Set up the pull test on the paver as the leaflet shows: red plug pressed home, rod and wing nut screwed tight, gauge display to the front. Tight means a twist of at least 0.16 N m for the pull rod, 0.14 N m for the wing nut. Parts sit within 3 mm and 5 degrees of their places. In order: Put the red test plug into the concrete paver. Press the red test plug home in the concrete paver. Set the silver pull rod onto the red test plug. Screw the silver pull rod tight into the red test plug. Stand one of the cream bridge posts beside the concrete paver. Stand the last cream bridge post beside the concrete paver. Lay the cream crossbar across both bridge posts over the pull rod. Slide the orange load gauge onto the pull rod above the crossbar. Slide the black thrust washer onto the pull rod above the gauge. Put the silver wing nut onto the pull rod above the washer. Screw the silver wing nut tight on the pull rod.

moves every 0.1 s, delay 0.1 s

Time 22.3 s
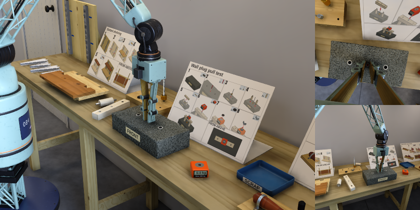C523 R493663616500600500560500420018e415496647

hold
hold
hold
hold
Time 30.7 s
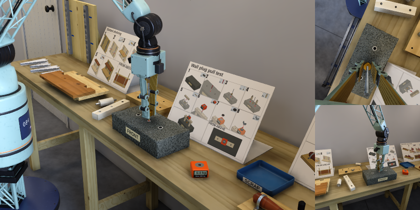C523 R493658616501600500558499582028e413494648

R500504500500517500500
R500504500500534500500
R500504500500540500500
R500504500500541500500
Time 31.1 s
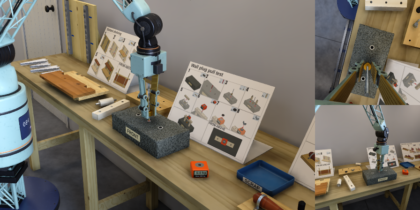C523 R493658616500600500576500565028e413494648

R500504500500541500500
R500504500500541500500
R500504500500541500500
R500504500500541500500
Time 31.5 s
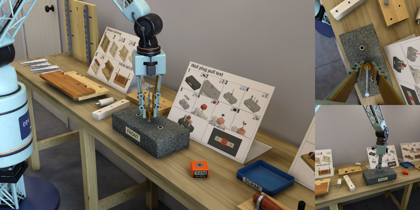C523 R493658616500600500599500510028e413494648

R500504500500541500500
R500504500500541500500
R500504500500541500500
R500504500500541500500
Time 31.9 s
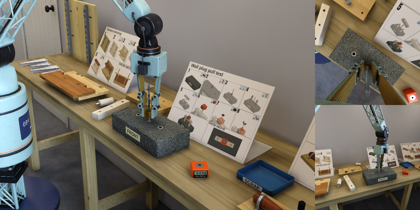C523 R493658616500600500587500451028e413494648

R500504500500541500500
R500504500500541500500
R500504500500541500500
R500504500500541500500
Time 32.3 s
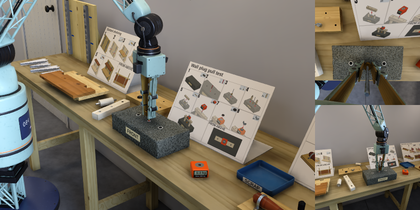C523 R493659616500600500543500410028e413494648

R500504500500540500500
R500504500500540500500
R500504500500541500500
R500504500500541500500
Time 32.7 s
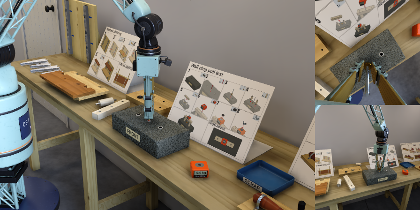C523 R493659616500600500484500401028e413494648

R500504500500541500500
R500504500500541500500
R500504500500541500500
R500504500500541500500
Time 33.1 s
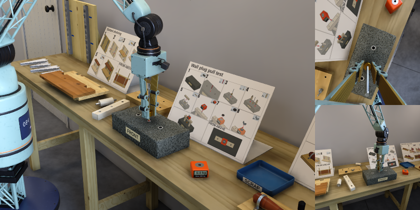C523 R493659616500600500430500429028e413494648

R500504500500541500500
R500504500500541500500
R500504500500541500500
R500504500500541500500
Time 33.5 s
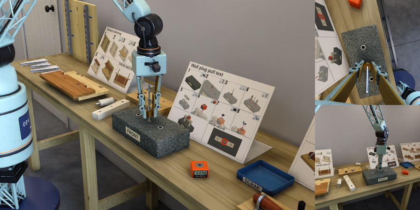C523 R493659616500600500402500482028e413494648

R500504500500541500500
R500504500500540500500
R500504500501541500500
R500504500501541500500
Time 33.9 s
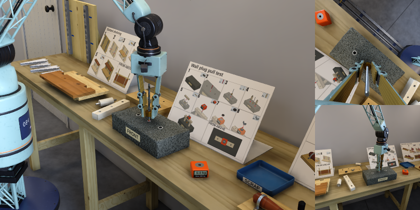C523 R493659616500600500409500542028e413494648

R500504500500541500500
R500504500500541500500
R500504500500541500500
R500504500500540500500
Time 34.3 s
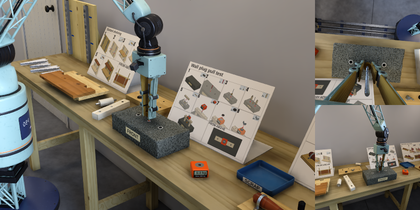C523 R493659616500600500450500586028e413494648

R500504500500540500500
R500504500500538500500
R500504500500524500500
R500504500500509500500
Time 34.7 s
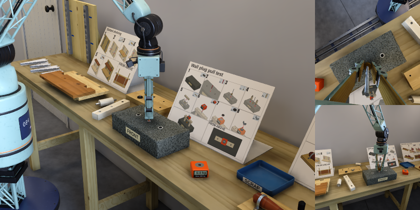C523 R493659616500600500511500599028e413494648

hold
hold
R500504500500500500511
hold
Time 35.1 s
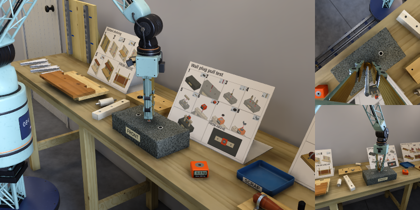C523 R493659616500600500514500599028e413494648

hold
hold
hold
hold
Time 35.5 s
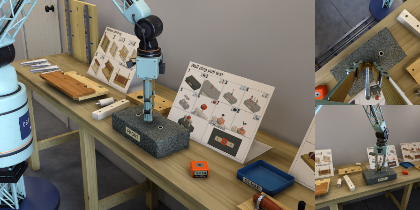C523 R493660615500600500514500599040e414495648

R500500500500497500500
R500500500500483500500
R500500500500468500500
R500500500500461500500
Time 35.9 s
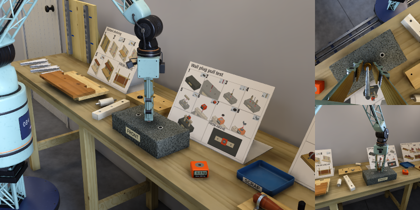C523 R493660615500600500489500599040e414495648

R500500500500460500500
R500500500500460500500
R500500500500460500500
R500500500500460500500
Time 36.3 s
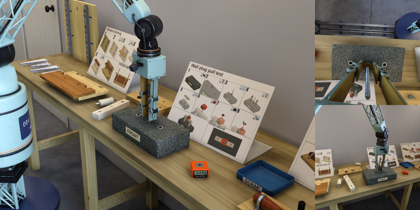C523 R493660615500600500440500580040e414495648

R500500500500461500500
R500500500500461500500
R500500500500460500500
R500500500500460500500
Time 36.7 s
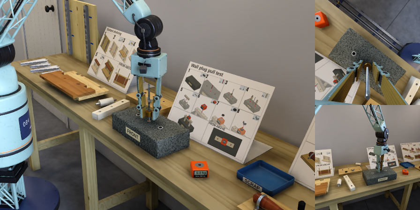C523 R493660615500600500405500532040e414495648

R500500500500460500500
R500500500500460500500
R500500500500460500500
R500500500500460500500
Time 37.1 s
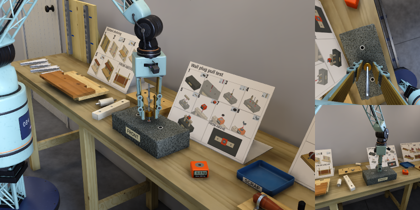C523 R493660615500600500404500472040e414494648

R500500500500460500500
R500500500500460500500
R500500500500461500500
R500500500500461500500
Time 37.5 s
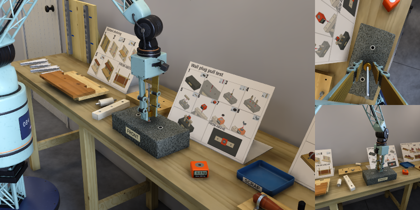C523 R493660615500600500437500422040e414494648

R500500500500460500500
R500500500500460500500
R500500500500461500500
R500500500500461500500
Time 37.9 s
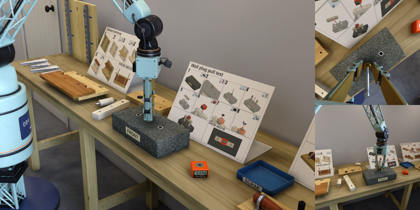C523 R493660615500600500493500400040e414495648

R500500500500460500500
R500500500500460500500
R500500500500460499500
R500500500500460499500
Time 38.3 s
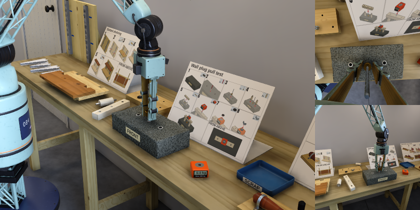C523 R493660616500600500551500414040e414495648

R499500500500460500500
R500500500500460500500
R500500500500461500500
R500500500500460500500
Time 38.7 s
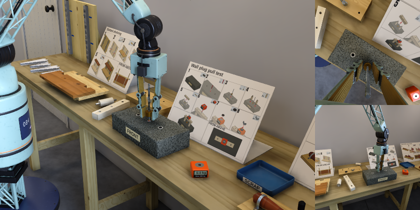C523 R493660616500600501591500459040e413494648

R500501500500460500500
R500500500499461500500
R500500500499463500500
R500500501500477500500
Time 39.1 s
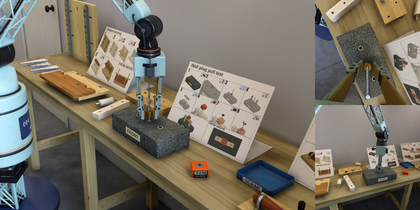C523 R493660616500600500598500517040e414495648

R500500500
hold
R500500500500500500460
hold
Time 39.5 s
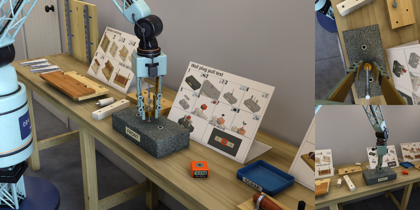C523 R493660616500600500595500531040e414494648

hold
hold
R500500500500503500500
R500500500500517500500
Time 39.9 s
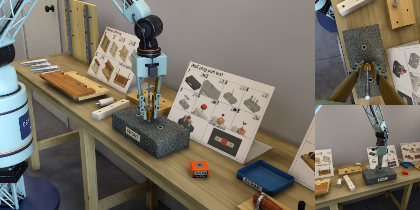C523 R493660616500600500595500531028e414495648

R500500500500532500500
R500500500500539500500
R500500500500540500500
R500500500500540500500
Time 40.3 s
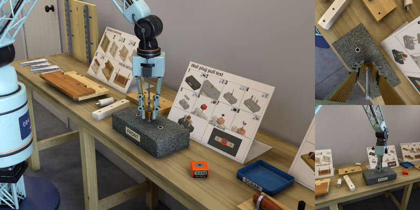C523 R493660616500600500599500483028e414495648

R500500500500540500500
R500500500500540500500
R500500500500540500500
R500500500500540500500
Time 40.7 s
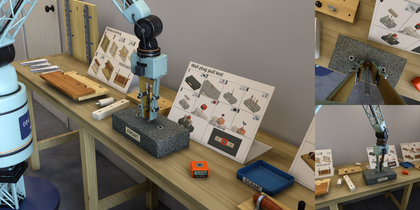C523 R493660616500600500566500425028e414494648

R500500500500540500500
R500500500501540500500
R500500500501540500500
R500500500500540500500
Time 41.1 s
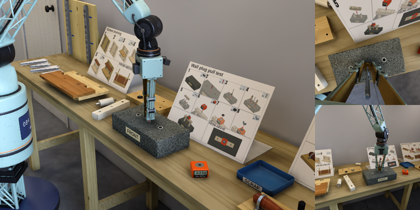C523 R493660616500600500519500402028e414495648

R500500500500540500500
R500500500500539500500
R500500500501539500500
R500500500500540500500
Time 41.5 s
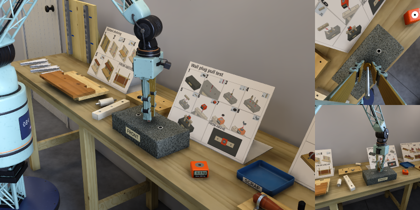C523 R493660616500600500460500408028e414494648

R500500500500540500500
R500500500500540500500
R500500500501540500500
R500500500501540500500
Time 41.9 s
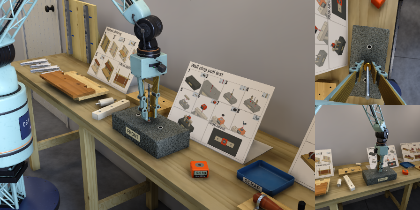C523 R493660616500600500411500455028e414495648

R500500500500540500500
R500500500500540500500
R500500500500540500500
R500500500501540500500
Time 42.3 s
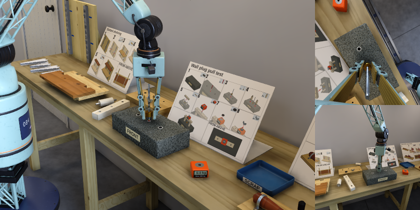C523 R493660616500600500400500506028e414495648

R500500500500540500500
R500500500500540500500
R500500500500540500500
R500500500500540500500
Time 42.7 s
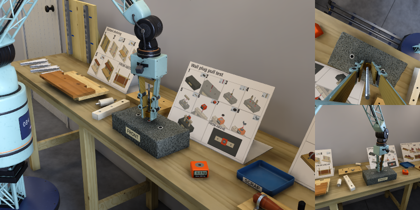C523 R493660616500600500422500562028e414495648

R500500500500540500500
R500500500500539500500
R500500500500539500500
R500500500500540500500
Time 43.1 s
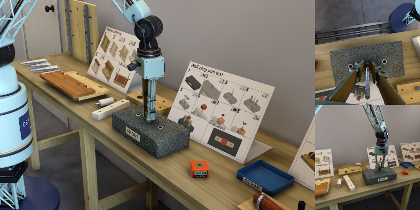C523 R493660616500600500471500596028e414495648

R500500500500538500500
R500500500500523499500
hold
R500500500500501500500
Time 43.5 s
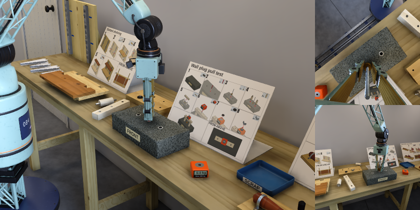C523 R493660616501600500514500599028e413494648

hold
hold
R500500500500500499512
hold
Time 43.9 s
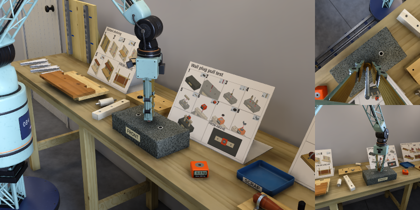C523 R493660616500600500515500599028e414495648

hold
hold
R500500500500497500500
R500500500500483500500
